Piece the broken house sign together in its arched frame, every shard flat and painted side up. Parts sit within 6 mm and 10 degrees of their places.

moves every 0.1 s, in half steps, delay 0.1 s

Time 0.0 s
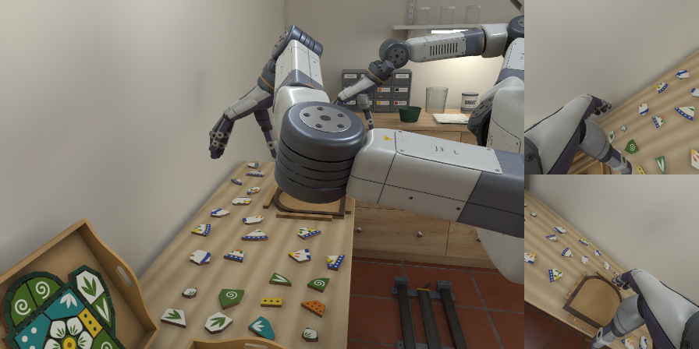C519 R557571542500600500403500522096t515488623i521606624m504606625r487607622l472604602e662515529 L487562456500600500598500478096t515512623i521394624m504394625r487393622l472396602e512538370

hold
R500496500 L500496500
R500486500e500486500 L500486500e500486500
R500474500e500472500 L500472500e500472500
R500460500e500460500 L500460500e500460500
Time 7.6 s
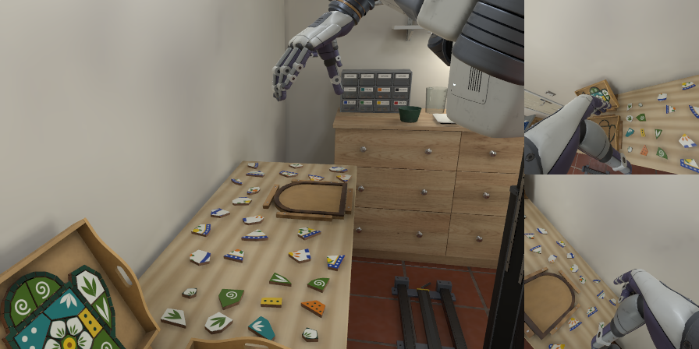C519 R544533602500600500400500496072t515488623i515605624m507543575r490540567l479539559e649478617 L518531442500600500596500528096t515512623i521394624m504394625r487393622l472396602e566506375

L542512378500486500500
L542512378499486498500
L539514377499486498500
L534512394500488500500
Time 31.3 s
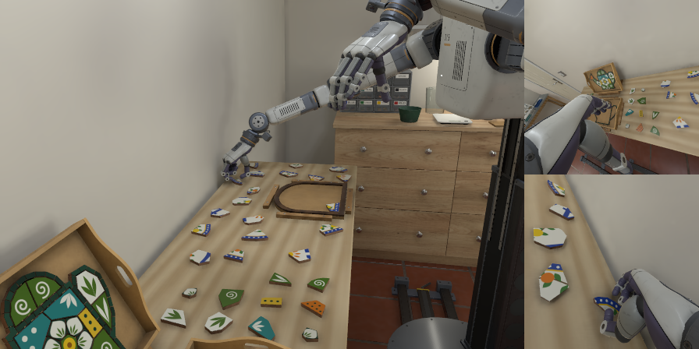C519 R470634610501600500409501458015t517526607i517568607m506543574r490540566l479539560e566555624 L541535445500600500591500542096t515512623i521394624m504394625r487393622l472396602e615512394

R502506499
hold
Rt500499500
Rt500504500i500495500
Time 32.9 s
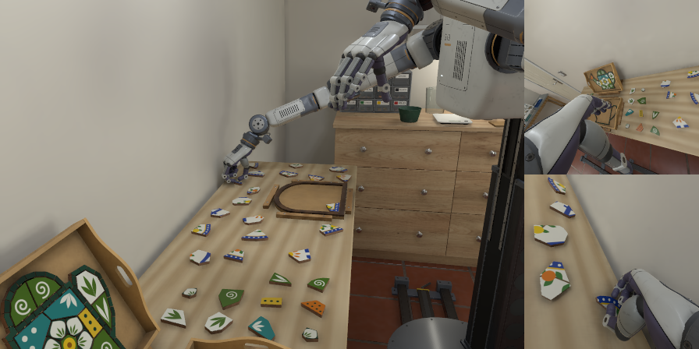C519 R471636609501600500409501458002t517537606i518563608m506543574r490540566l479539560e566556622 L541535445500600500591500542096t515512623i521394624m504394625r487393622l472396602e615512394

Rt500498500i500498499
Rt501501499i501494498m500500497r500500498l500500498
Rt501505497i502491496r500500497l501500497
Rt501506497m500500497
Ri501494498m500500497r500500497l501501497
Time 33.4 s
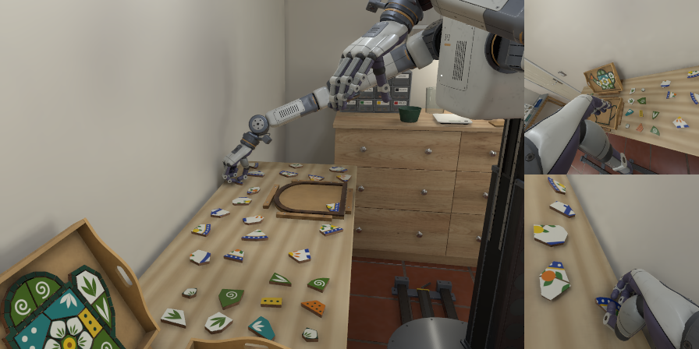C519 R471636609501600500409501458000t518539604i519557605m506543572r490540564l479539558e566556622 L541535445500600500591500542096t515512623i521394624m504394625r487393622l472396602e615512394

Rm500500497r500500497
Rt500502500i500498500m500500497l500500498
Rt499495503i499502503m500500505r500500504l500499504
Rt500499501i500499501m500500504r500500503l500499503
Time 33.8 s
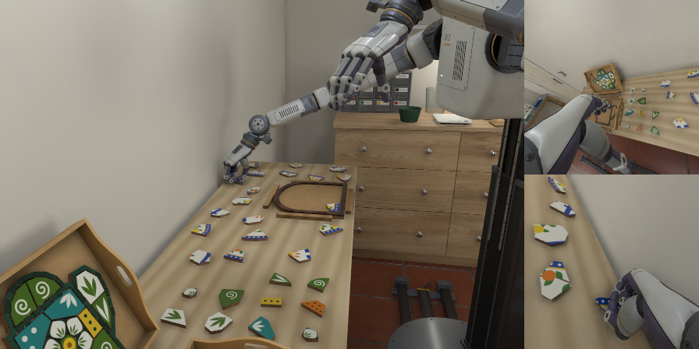C519 R471636609501600500409501458000t518541603i519554605m506543568r490540561l479540555e566556622 L541535445500600500591500542096t515512623i521394624m504394625r487393622l472396602e615512394

Rt499496503i499502503m500500502r500500502l500500502
Ri499503503m500500502r500500502l500500502
R500500500t500490502i498513503m500500502
Rt499485502i497518502
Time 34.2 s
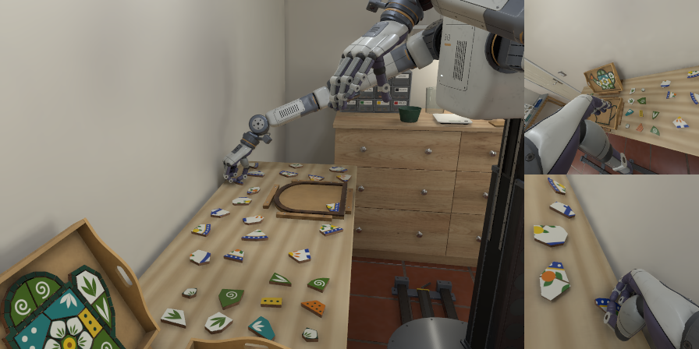C519 R471636609501600500409501458000t518537606i519557607m506543573r490540565l479539559e566556623 L541535445500600500591500542096t515512623i521394624m504394625r487393622l472396602e615512394

Rt499486501i497519501
Rt499488502i499506499
Rt500492500i501498499
Ri501495499
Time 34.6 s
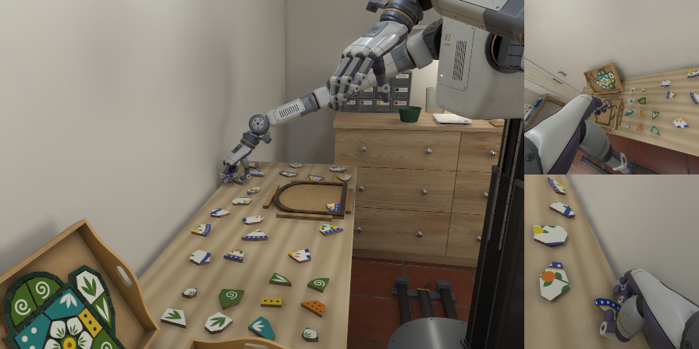C519 R470636609501600500409501458019t517524606i516573608m506543574r490540566l479539560e566556623 L541535445500600500591500542096t515512623i521394624m504394625r487393622l472396602e615512394

hold
Rt500500499i500499500
Rt500502499
Rt500503499
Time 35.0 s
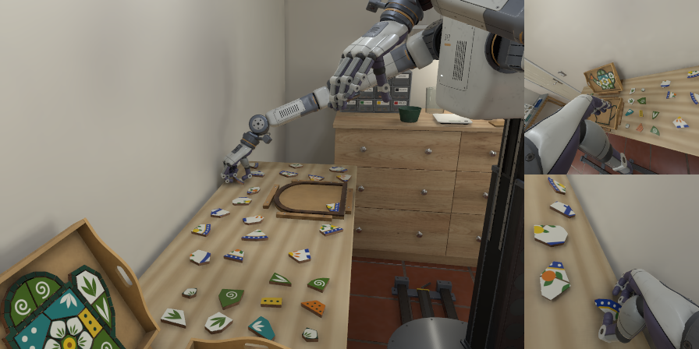C519 R471636610501600500409501458021t517520606i517569607m506543574r490540566l479539560e566556623 L541535445500600500591500542096t515512623i521394624m504394625r487393622l472396602e615512394

Rt500503500
Rt500503500
Rt500503501
hold
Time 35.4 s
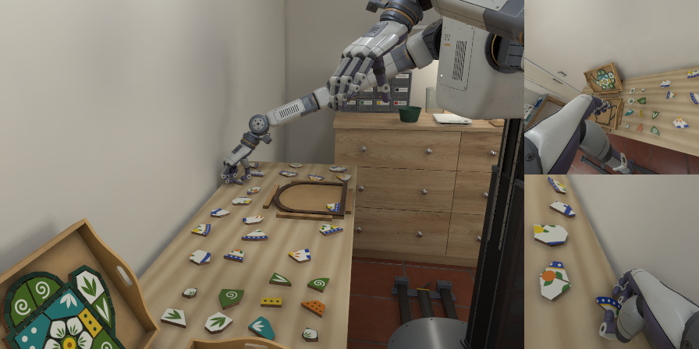C519 R471636609501600500409501458017t517524605i517569608m506543574r490540566l479539560e566556623 L541535445500600500591500542096t515512623i521394624m504394625r487393622l472396602e615512394

R500498500t500501501
R500492500
R500484500
R500480500
R500482500
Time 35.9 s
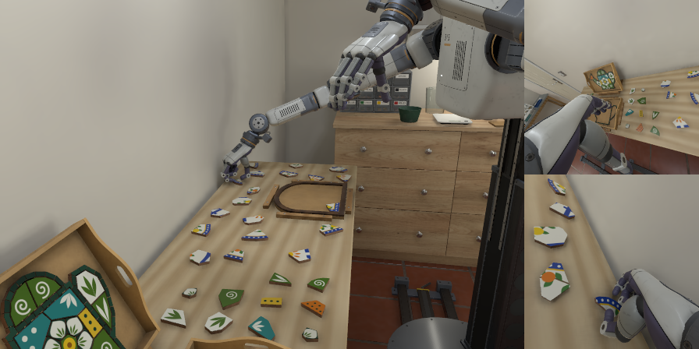C519 R471634609501600500409501458016t517525606i517569608m506543574r490540566l479539560e567555624 L541535445500600500591500542096t515512623i521394624m504394625r487393622l472396602e615512394

hold
hold
hold
R498500504500508500500t500498500i500501500
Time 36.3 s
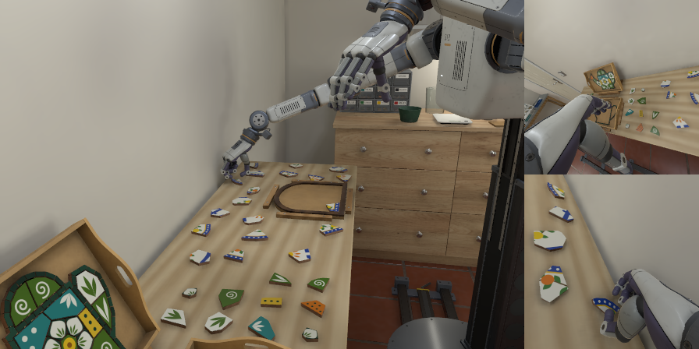C519 R471632610501600500409501458016t517525606i517569608m506543574r490540566l479539560e567554626 L541535445500600500591500542096t515512623i521394624m504394625r487393622l472396602e615512394

R495500511500514500500
R495500514500518500500
R494502512500518500500
R496502508500512500500
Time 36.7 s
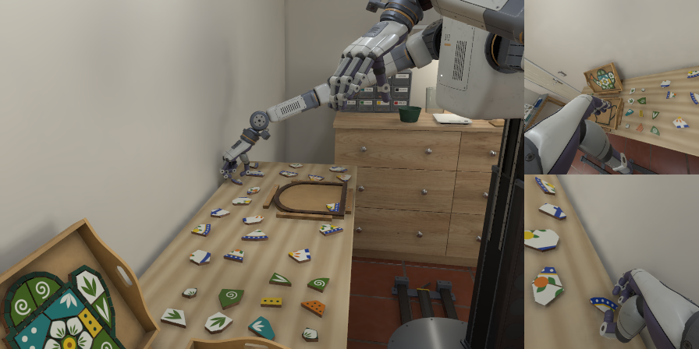C519 R470632611501600500406501465018t517524606i517570608m506543574r490540566l479539560e567554627 L541535445500600500591500542096t515512623i521394624m504394625r487393622l472396602e615512394

hold
hold
hold
R500510503
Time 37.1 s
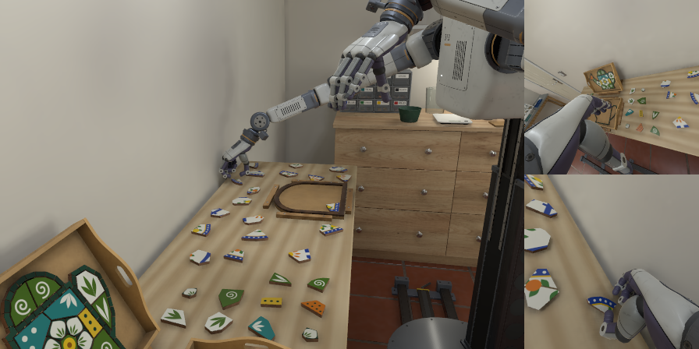C519 R469632612501600500405501470018t517524606i517570608m506543574r490540566l479539560e567554627 L541535445500600500591500542096t515512623i521394624m504394625r487393622l472396602e615512394

R500522503
R501524502
R500516500
hold
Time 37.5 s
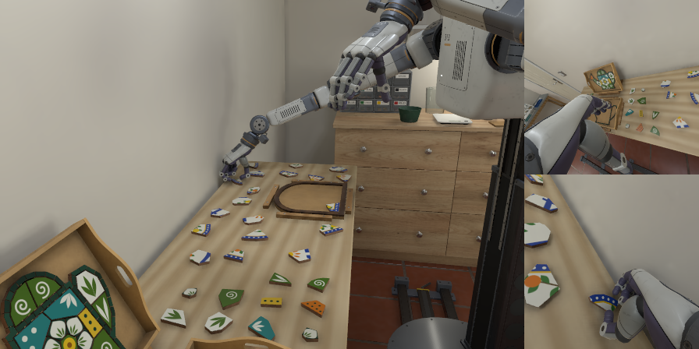C519 R469636613501600500405501470018t517524606i517570608m506543574r490540566l479539560e567556624 L541535445500600500591500542096t515512623i521394624m504394625r487393622l472396602e615512394

hold
hold
Rt501512500i501488500
hold
hold
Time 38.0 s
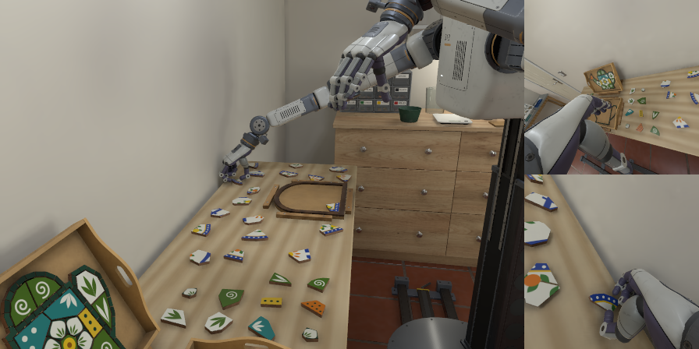C519 R469636613501600500405501470015t517525606i517568608m506543574r490540566l479539560e566556623 L541535445500600500591500542096t515512623i521394624m504394625r487393622l472396602e615512394

Rt500500498i501498497l500500499
Rt500503496i501494495m500500498r500500498l500500498
Rt501507495i502491494m500500497r500500497l501500497
R500502500m500500497
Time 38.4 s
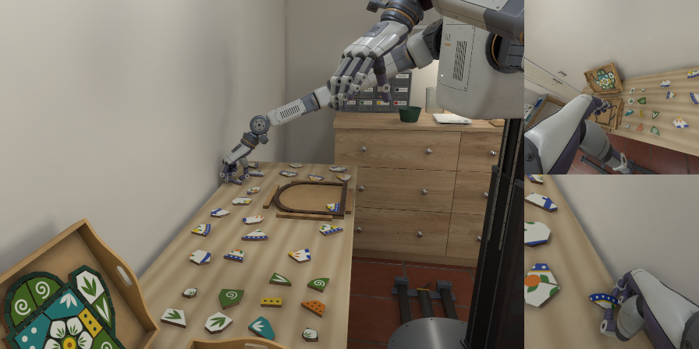C519 R469636613501600500405501470013t517526607i518565608m506543574r490540566l479539559e566556623 L541535445500600500591500542096t515512623i521394624m504394625r487393622l472396602e615512394

Rm500500497r500500497l501501497
Rm500500497r500500497
Rt500508496m500500497l500500498
Rm500500497r500500497l500500498
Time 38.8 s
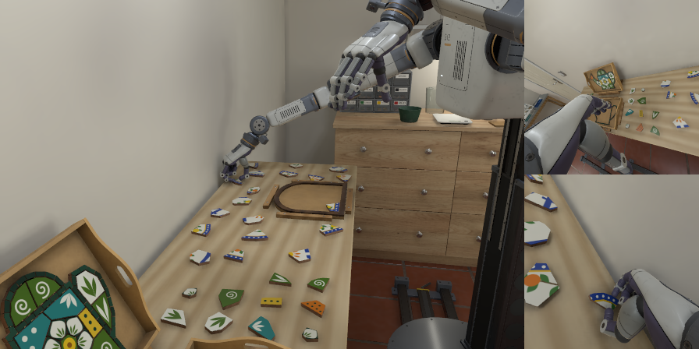C519 R469636613501600500405501470012t518527607i518565608m506543570r490540562l479540556e566556623 L541535445500600500591500542096t515512623i521394624m504394625r487393622l472396602e615512394

hold
R500496500m500500497r500501497l500501498
R502490499500498500500
R510476497500486500500m500500497l500501498
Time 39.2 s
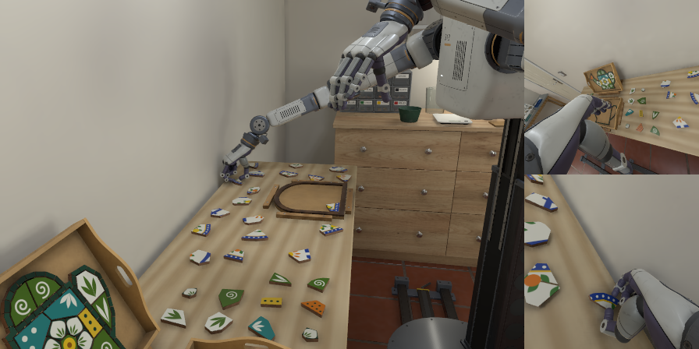C519 R469635613501600500405501470012t518527607i518565608m506543566r491541558l479540553e567556624 L541535445500600500591500542096t515512623i521394624m504394625r487393622l472396602e615513394

R522466496500470500500m500501498r499501498
R541470492500444500500
R558484487500424500500
R564504486500412500500m500501499r500502499l500501499
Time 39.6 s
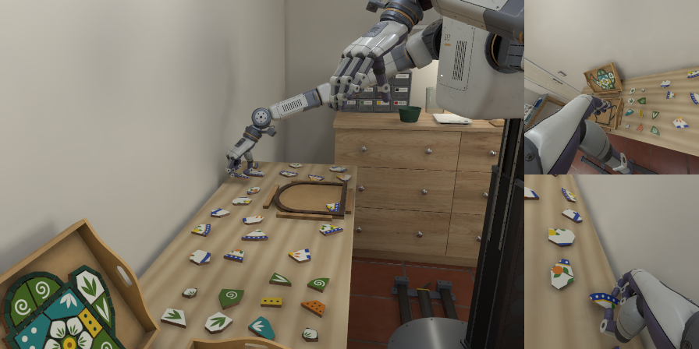C519 R475630611501600501417501445013t518527607i518565608m506544564r490541557l479541552e570555630 L541535445500600500591500542096t515512623i521394624m504394625r487393622l472396602e615512394

R563522484499412498500
R549524486497430500500
R535520490497452500500
R519516496499476498500
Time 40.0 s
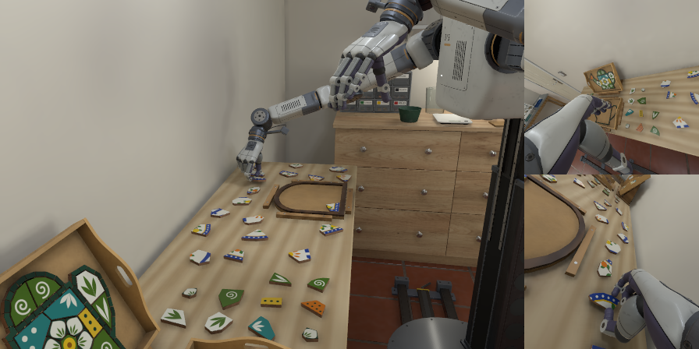C519 R487633609500600501457500410013t518527607i518565608m506545563r490543556l478542551e570557628 L541535445500600500591500542096t515512623i521394624m504394625r487393622l472396602e615512394

R506514498
R500508500
R500504500
hold
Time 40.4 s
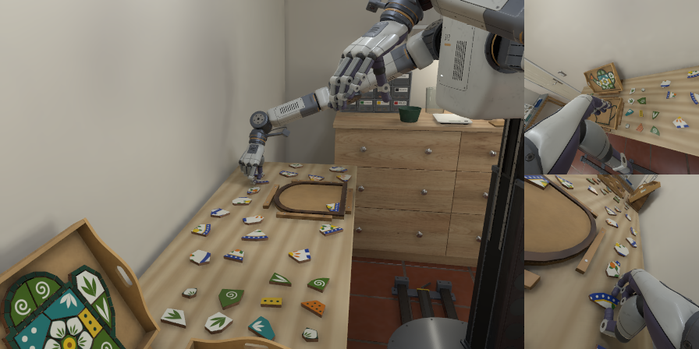C519 R488636608500600500464500407013t518527607i518565608m506545563r490543556l478542551e568557624 L541535445500600500591500542096t515512623i521394624m504394625r487393622l472396602e615512394

hold
hold
Rt500504498i501495498
Rt499500500i500499500
Rt500498500i500502500
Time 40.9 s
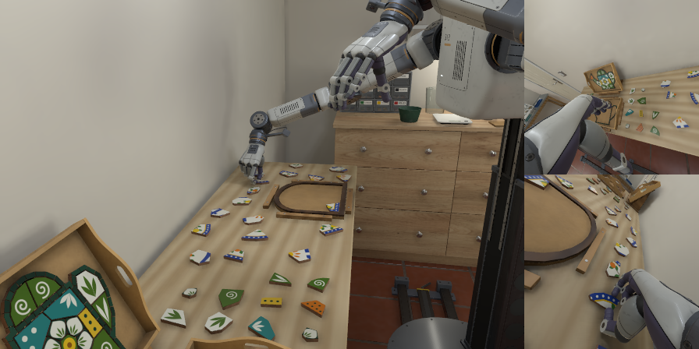C519 R488636608500600500463500407013t518527607i518565608m506545563r490543556l478542551e568557624 L541535445500600500591500542096t515512623i521394624m504394625r487393622l472396602e615512394

Rt500497500i500503500
Rt500497500
Rt500499500i500503500m500499504r500499502l500499501
R500496500i499501500m500498507r500498506l501498505
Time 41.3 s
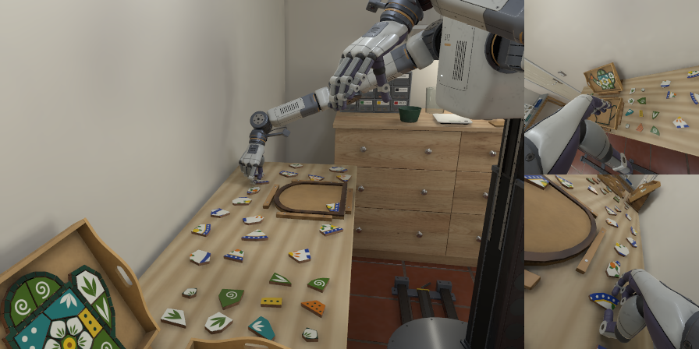C519 R488636608500600500463500407017t518525607i518568608m506545563r490543556l478542551e568557624 L541535445500600500591500542096t515512623i521394624m504394625r487393622l472396602e615512394

R500486500t499501500m500498507r500499504l500499504
R498482501500508500500m500500506r500497505l501498504e515490531
R501486502500522500500m500500505r500498504l500499504
R503492500500542500500l501499504
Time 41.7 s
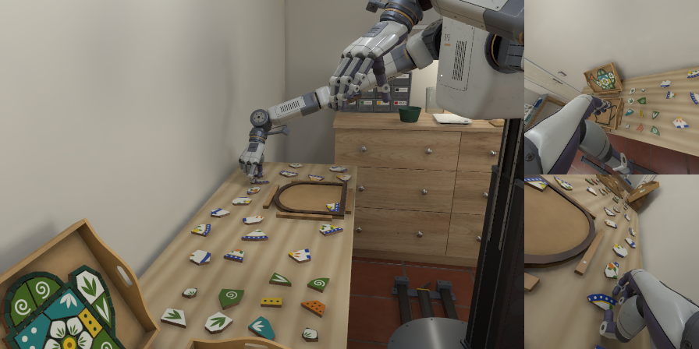C519 R488634608500600501462501408016t517525607i517569608m506543570r490541561l478540555e569556627 L541535445500600500591500542096t515512623i521394624m504394625r487393622l472396602e615512394

R503496500500562500500
R502496499500572500500r500500502
R503498498500570500500l500500501
R502498496498566501500r500501501
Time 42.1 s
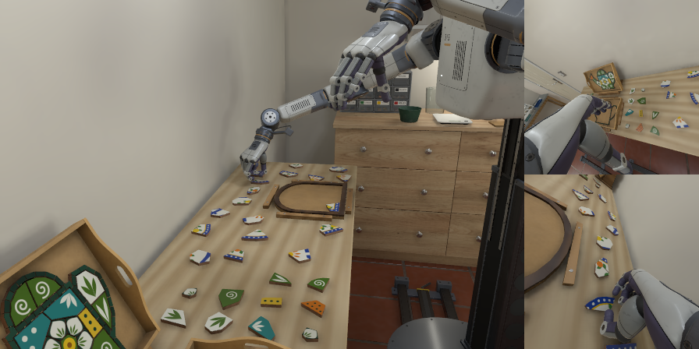C519 R489633609501600501430502429016t517525607i517569608m506543574r490539565l479539559e578556640 L541535445500600500591500542096t515512623i521394624m504394625r487393622l472396602e615512394

R504500495498564501500r500501501e523500521
R503500498498566501500e524518509
R503502500500568500500
R501500502500572500500
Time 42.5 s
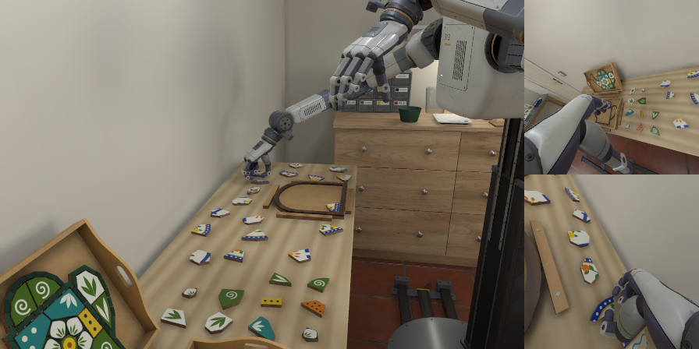C519 R489633608501600500405501468016t517525607i517569608m506543574r490540566l479539560e583556645 L541535445500600500591500542096t515512623i521394624m504394625r487393622l472396602e615512394

R499498498500582500500
R500500497500592500500
R502500499501598502500
R503500500501600502500e472532438
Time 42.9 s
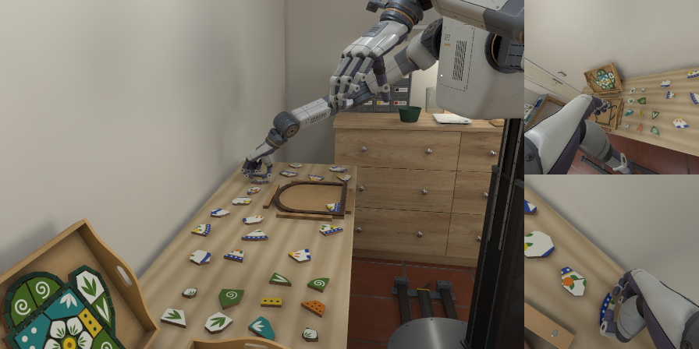C519 R490632608501600499403501523016t517525607i517569608m506543574r490540566l479539560e584563640 L541535445500600500591500542096t515512623i521394624m504394625r487393622l472396602e615512394

R503500500502598499500
R503500500502598499500
R503500498502596499500
R503502498500596497500
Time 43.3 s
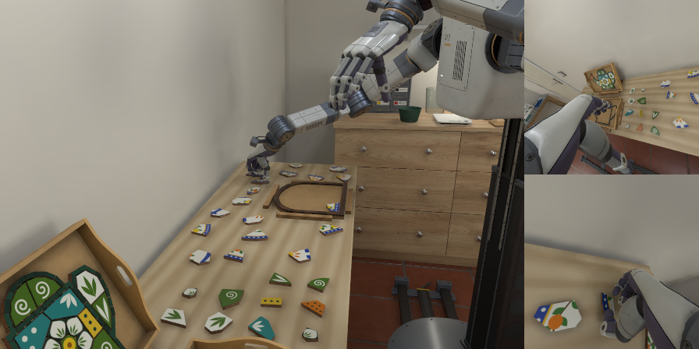C519 R490632608499600499448501585016t517525607i517569608m506543574r490540566l479539560e576570622 L541535445500600500591500542096t515512623i521394624m504394625r487393622l472396602e615512394

R503502498500596497500
R503500498500590497500
R505500496502568499500
R503500498500544500500
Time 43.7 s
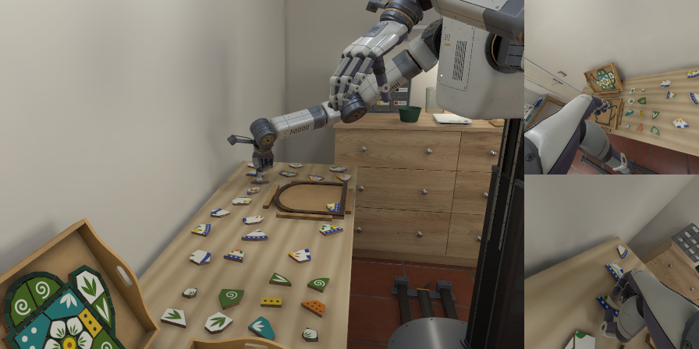C519 R491632607500600499503501600016t517525607i517569608m506543574r490540566l479539560e568568607 L541535445500600500591500542096t515512623i521394624m504394625r487393622l472396602e615512394

R503500500500520500500
hold
R500500500
hold
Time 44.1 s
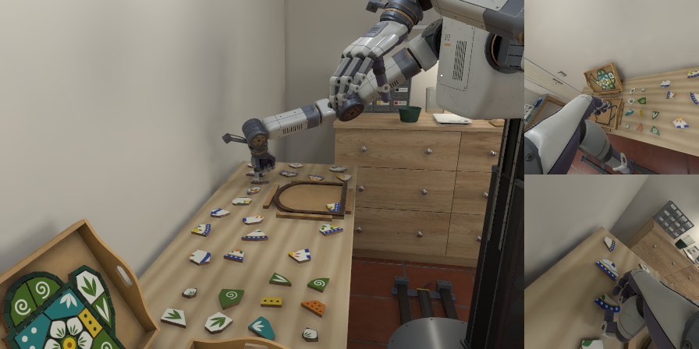C519 R491632607499600499523501597016t517525607i517569608m506543574r490540566l479539560e565565601 L541535445500600500591500542096t515512623i521394624m504394625r487393622l472396602e615512394

hold
hold
Re501506492
Re504512485
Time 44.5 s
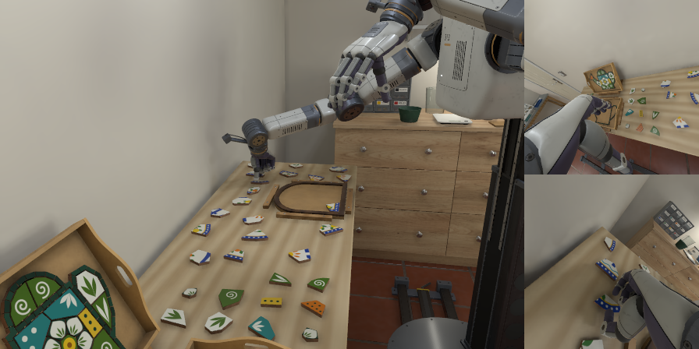C519 R491632607499600499523501597016t517525607i517569608m506543574r490540566l479539560e564565601 L541535445500600500591500542096t515512623i521394624m504394625r487393622l472396602e615512394

Re507514480
Re506514478
Re506512478
hold
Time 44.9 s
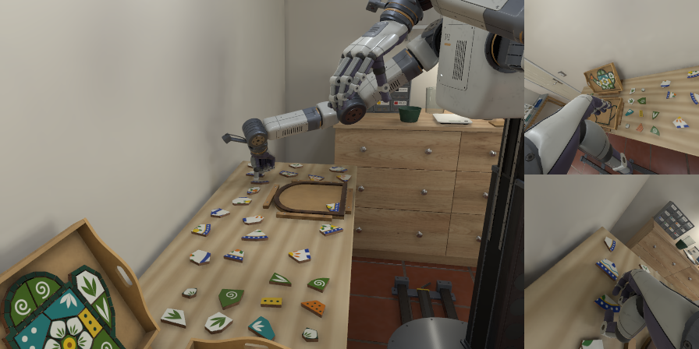C519 R491632607500600499523501597016t517525607i517569608m506543574r490540566l479539560e566567597 L541535445500600500591500542096t515512623i521394624m504394625r487393622l472396602e615512394

hold
hold
R500502500
R501512502500502500500
R502520503
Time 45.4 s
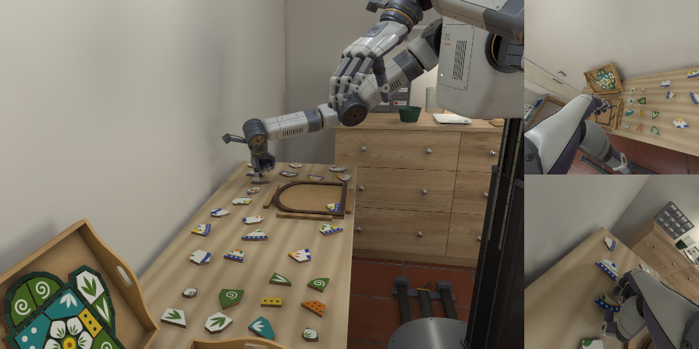C519 R491633607500600499523501597016t517525607i517569608m506543574r490540566l479539560e566568595 L541535445500600500591500542096t515512623i521394624m504394625r487393622l472396602e615512394

R501520502
R500514500
R500506500
hold
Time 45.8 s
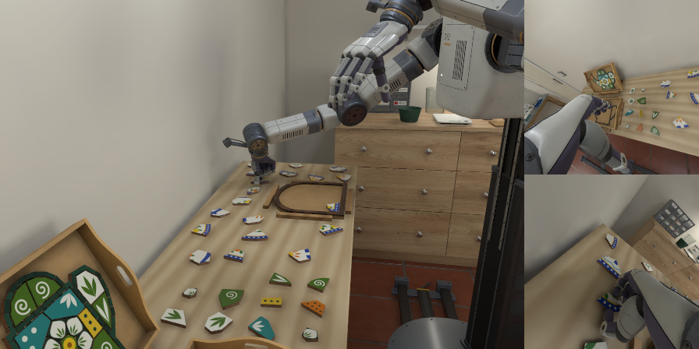C519 R491636608500600499523501597016t517525607i517569608m506543574r490540566l479539560e566567594 L541535445500600500591500542096t515512623i521394624m504394625r487393622l472396602e615512394

Rt501505500i501494500
hold
hold
Rt500499499i500498499
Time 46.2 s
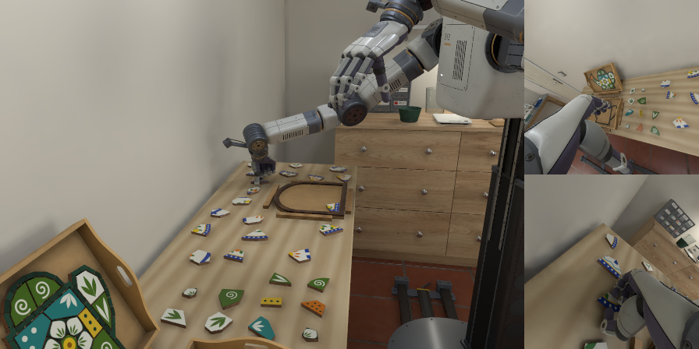C519 R491636608500600499523501597011t517528607i518565609m506543574r490540566l479539560e566567594 L541535445500600500591500542096t515512623i521394624m504394625r487393622l472396602e615512394

Rt500502498i501496497m500500499r500500498l500500499
Rm500500498r500500497l500500498
Rt500504499m500500497l501500497
Ri500496499m500500497r500500497
Rt500504499i500495499m500500497l501501498
Rt500505498i500494498r500501498l500501498
